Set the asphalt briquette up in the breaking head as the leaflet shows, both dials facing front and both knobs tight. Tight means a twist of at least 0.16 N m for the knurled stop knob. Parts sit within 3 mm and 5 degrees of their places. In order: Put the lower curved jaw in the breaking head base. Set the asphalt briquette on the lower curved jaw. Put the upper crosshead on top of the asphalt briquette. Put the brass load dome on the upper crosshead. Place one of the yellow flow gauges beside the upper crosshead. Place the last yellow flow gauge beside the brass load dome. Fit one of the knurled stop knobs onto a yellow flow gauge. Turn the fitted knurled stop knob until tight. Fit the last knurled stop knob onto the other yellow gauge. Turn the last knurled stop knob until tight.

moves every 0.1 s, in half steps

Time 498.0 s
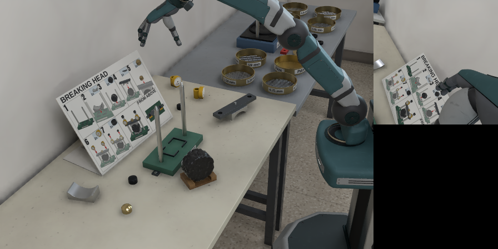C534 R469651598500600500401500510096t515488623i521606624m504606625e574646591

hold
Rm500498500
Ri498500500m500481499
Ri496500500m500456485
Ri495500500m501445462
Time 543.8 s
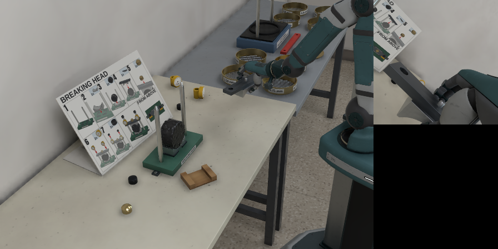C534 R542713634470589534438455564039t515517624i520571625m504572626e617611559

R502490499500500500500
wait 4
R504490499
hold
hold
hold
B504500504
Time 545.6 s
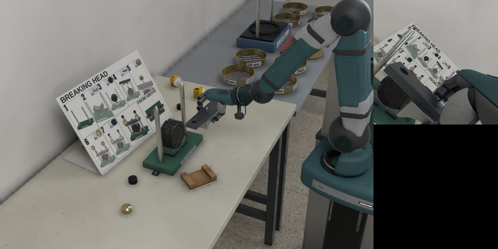C534 R502713581462589525424455546039t516517624i520571625m504572626e595611528

B528501528
B512500512
R506490504
hold
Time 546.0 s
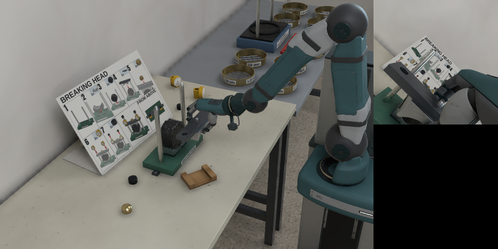C534 R497712570461589523421455542039t516517624i520571625m504572626e591611521

hold
hold
hold
hold
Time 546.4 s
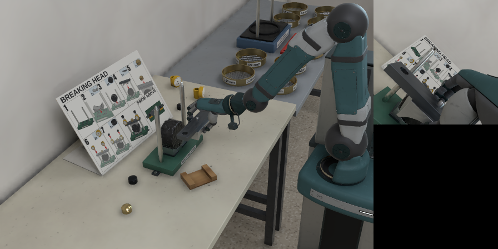C534 R497712570461589523421455542039t516517624i520571625m504572626e591611521

hold
R499466503
R494440506
R489416510503500501500
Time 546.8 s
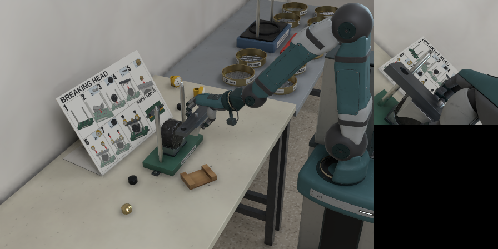C534 R496709570461589523421455542039t516517624i520571625m504572626e595610519

R484404514
R475398519
R466404523503500501500
R447432531504498501500
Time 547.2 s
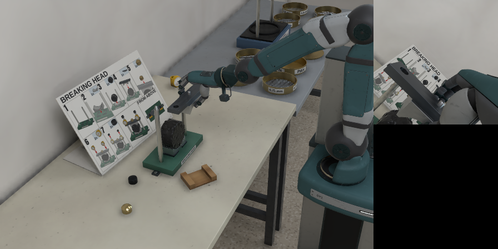C534 R490688575461589524422454542039t516517624i520571625m504572626e601610516

R433464539
R435492538503500501500
R449504529
R473504514
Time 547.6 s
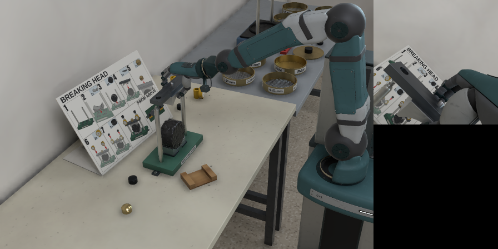C534 R476686583461589525421454541039t516517624i520571625m504572626e589611523

R491496505
hold
hold
hold
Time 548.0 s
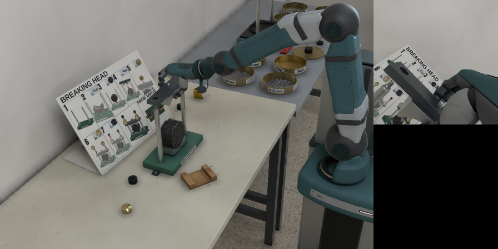C534 R474687584461588526421453540039t516517624i520571625m504572626e587612524

R501492497503498501500
R501494497504498501500
R503504497
R504512499
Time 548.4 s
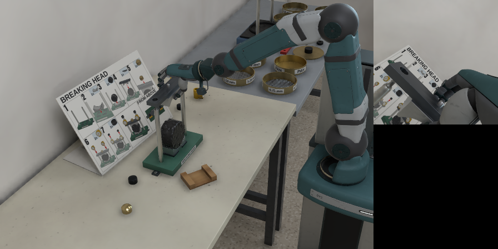C534 R474688584460588527421452539039t516517624i520571625m504572626e586612524

R504516499
R504516499
R504524499
R504532499
